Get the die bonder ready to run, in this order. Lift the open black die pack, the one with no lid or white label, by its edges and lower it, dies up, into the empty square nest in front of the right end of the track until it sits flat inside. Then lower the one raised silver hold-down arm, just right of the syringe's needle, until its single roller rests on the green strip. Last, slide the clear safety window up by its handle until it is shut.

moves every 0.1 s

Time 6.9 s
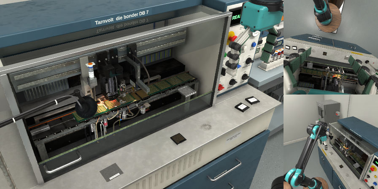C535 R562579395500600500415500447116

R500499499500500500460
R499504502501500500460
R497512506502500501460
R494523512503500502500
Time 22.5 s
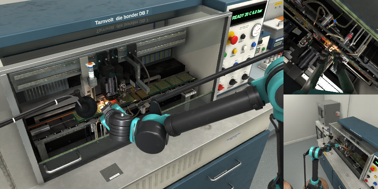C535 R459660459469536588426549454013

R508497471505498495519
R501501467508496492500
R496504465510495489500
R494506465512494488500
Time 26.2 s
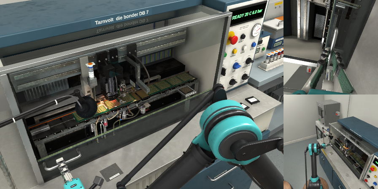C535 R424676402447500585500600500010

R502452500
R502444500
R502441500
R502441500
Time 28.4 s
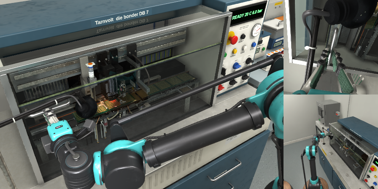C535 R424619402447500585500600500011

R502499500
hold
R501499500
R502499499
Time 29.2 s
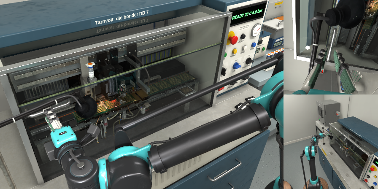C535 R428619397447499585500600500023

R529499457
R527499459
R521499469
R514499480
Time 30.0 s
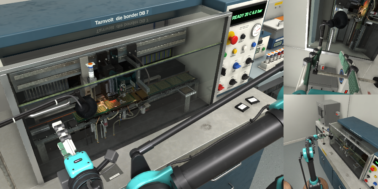C535 R441619376447499585500600500060

hold
hold
hold
hold
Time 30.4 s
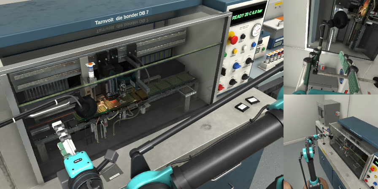C535 R441620376447500585500600500060

hold
hold
hold
hold
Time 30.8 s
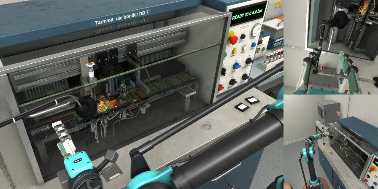C535 R441620376447500585500600500060

done
